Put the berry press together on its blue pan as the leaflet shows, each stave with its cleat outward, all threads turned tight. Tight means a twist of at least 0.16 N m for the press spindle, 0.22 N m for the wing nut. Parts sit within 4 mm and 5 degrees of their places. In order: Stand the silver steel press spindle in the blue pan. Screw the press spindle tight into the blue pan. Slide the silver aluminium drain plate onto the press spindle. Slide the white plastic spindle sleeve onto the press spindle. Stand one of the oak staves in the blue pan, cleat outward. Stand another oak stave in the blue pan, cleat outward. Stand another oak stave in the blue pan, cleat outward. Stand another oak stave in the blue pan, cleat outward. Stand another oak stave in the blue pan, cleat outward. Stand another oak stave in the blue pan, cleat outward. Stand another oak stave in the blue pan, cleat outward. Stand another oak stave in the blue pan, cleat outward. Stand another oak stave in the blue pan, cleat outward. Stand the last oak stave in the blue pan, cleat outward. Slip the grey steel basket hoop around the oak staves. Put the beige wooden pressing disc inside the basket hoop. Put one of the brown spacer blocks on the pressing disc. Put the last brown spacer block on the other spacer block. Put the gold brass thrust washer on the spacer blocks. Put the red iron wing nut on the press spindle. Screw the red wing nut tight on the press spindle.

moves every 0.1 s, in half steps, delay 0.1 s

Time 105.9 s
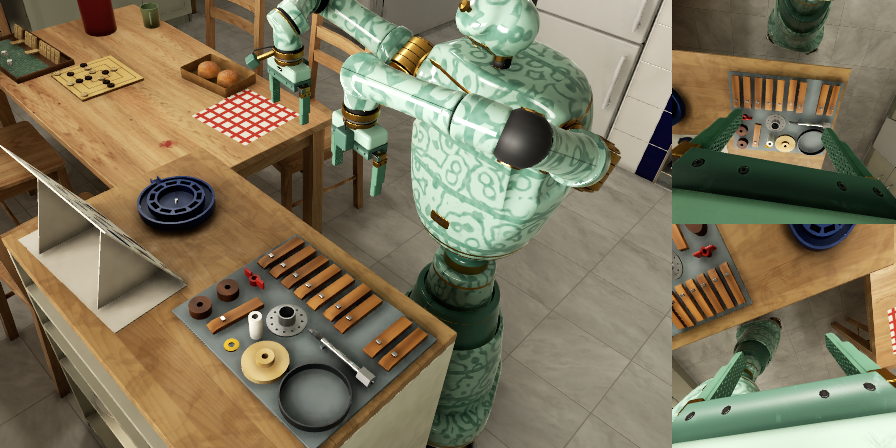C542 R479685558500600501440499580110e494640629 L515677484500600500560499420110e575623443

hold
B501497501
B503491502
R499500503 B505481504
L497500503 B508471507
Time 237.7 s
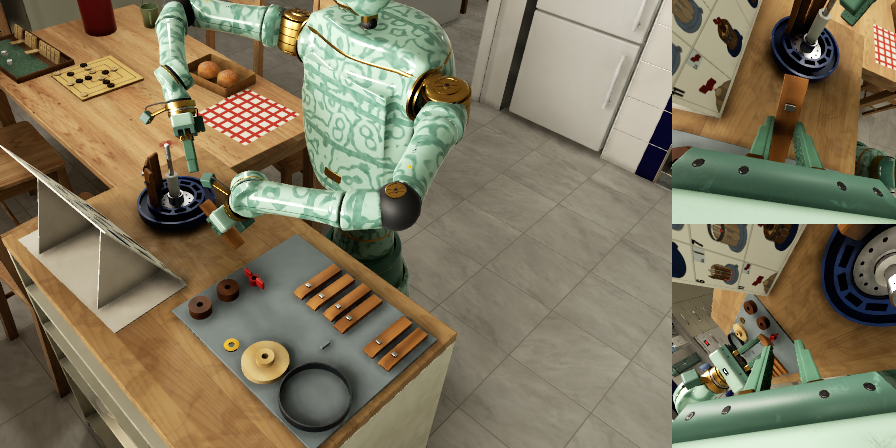C542 R426711532523579443483561577030e404656635 L442729508460578548568490573026e534677465

R535494491484474503500 L494482544505532517500
R532496492486476502500 L496484539505528515500
R524498496487482501500 L496488530503522512500
R514498498492490501500 L497492519501514506500
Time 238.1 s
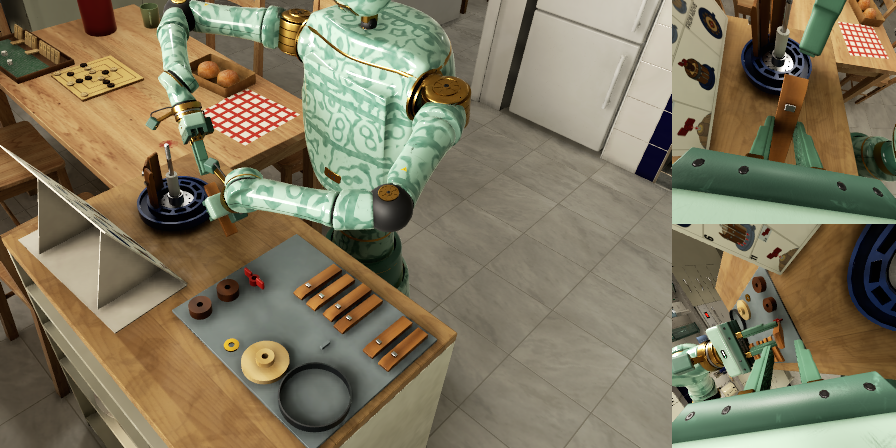C542 R433710530533573439468569565030e404660635 L440725517463572559583497555026e531680467

R506498499498496501500
hold
hold
hold
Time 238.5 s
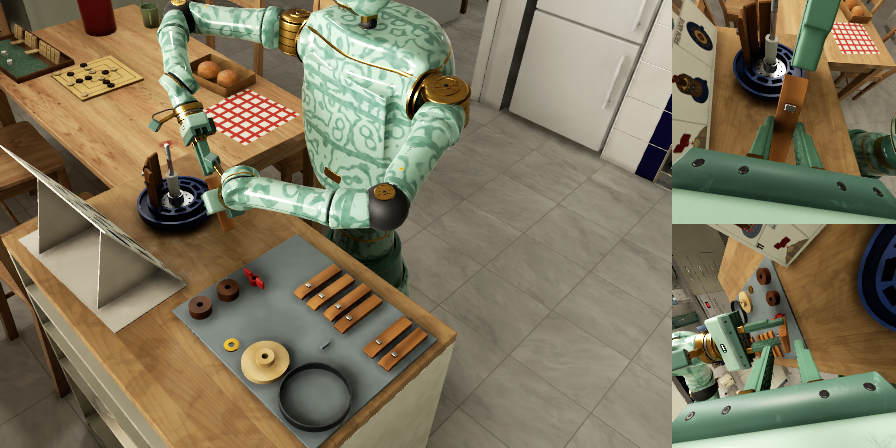C542 R435710530535571439465571561030e404661634 L440724519465571561587500550026e529680468

R505514491499498498494e498502490
R511528480497498497500e497508473
R515532474 L500500500501500502500
R514526476
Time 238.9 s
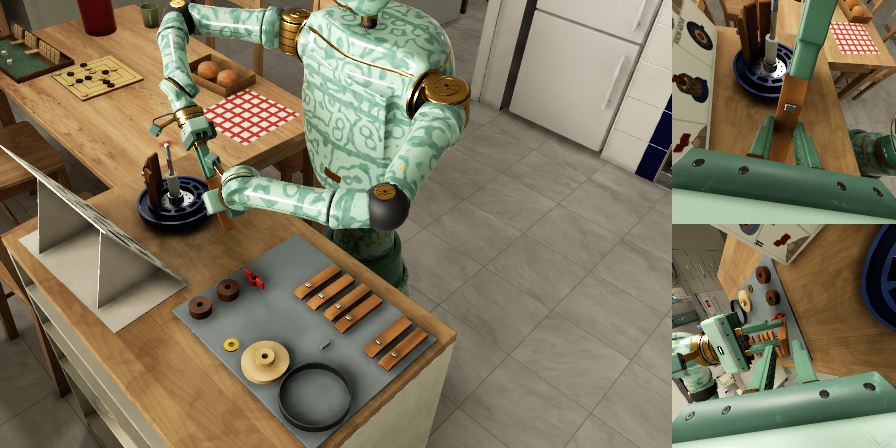C542 R436713528537570439465572560024e403661632 L440724519465571561587499550026e529680468

R509516485 L503498501
R503506497500500500500
L501498502
R501498502500500500476
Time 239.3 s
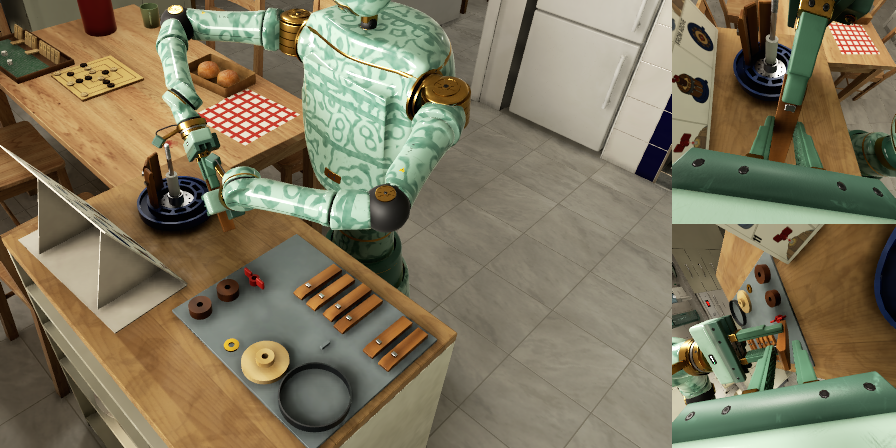C542 R438717524537569438465572560024e403663628 L440725519465571561587500550026e530680468

hold
hold
hold
L500500500500500500513
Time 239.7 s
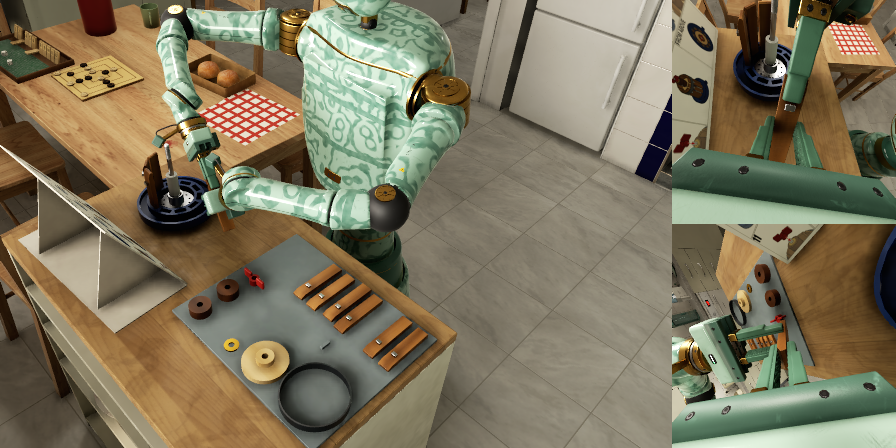C542 R438717524537569438465572560011e403663628 L440724519465571561587500550026e529680468

hold
hold
L503498501
R499500503 L504496498
R491510510502502499500 L510484487499498498500
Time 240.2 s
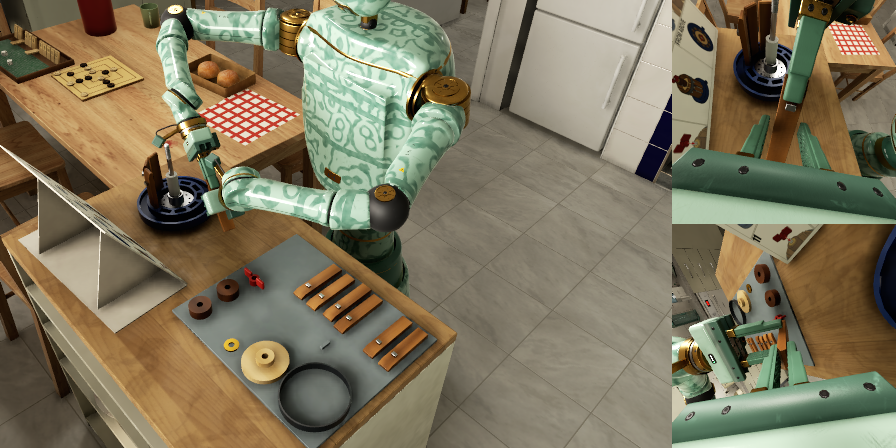C542 R438717524537569439465572560011e403663628 L440724519465570561587500550039e529681468

R483518516506506499500 L518476477499496498500
R472514517514512502500 L527484473499486492500
R464502512521518504500 L532502475499474487500
R458496508527524506500 L536514477497468484500
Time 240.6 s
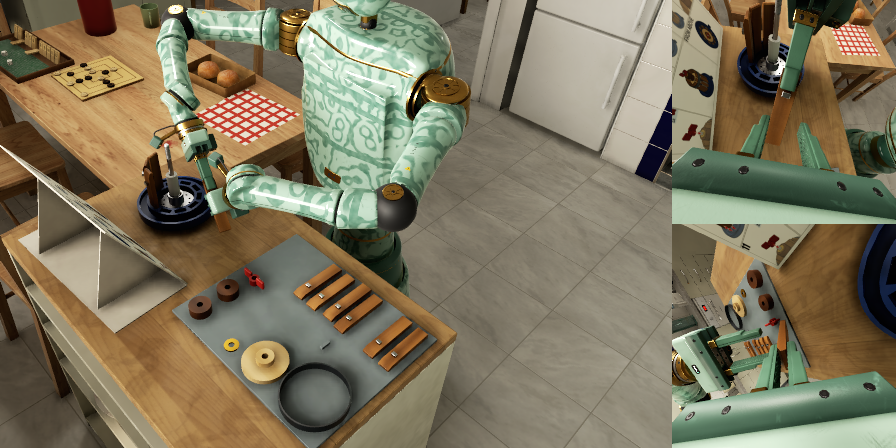C542 R434720527535572440468569565011e403663629 L443721515464572559584498554039e533678465

R458496508527524506500 L537520479498466481500
R458496508527524506500 L538520481498466481500
R458496510526524504500 L538520481498464481500
R458496510528524505500 L539520480496464482500
